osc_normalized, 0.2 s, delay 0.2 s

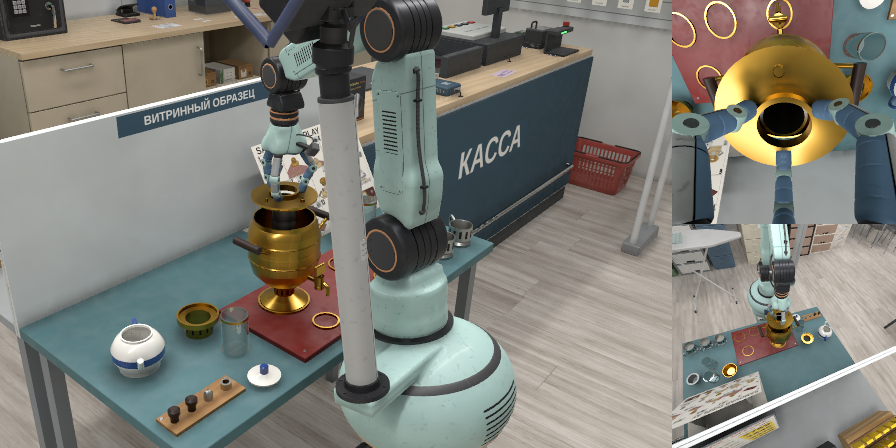R 318 -56 289, 0 0 -100, 58 82 0, 60, tips 0 -38 146, 33 19 146, -33 18 146. Base. Camera -621 934 879, 56 -70 -44, -77 -64 3

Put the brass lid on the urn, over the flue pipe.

[-0.001, -0.001, -0.105, 0.000, 0.000, 0.000, 0.36, 0.000, 0.000, 0.000, 0.000, 0.000, 0.000, 0.000, 0.000, 0.000, 0.000, 0.000, 0.000]
